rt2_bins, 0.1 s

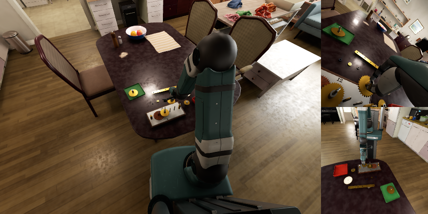R 534 47 145, 2 0 -100, 100 7 2, 2, tips 15 34 124, 17 58 126, 7 44 64. Base. Camera 9 168 863, 54 -4 -84, -8 -100 0

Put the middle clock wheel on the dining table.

0 143 124 120 128 127 126 254 128 128 128 128 128 128 128 128 128 128 128 128
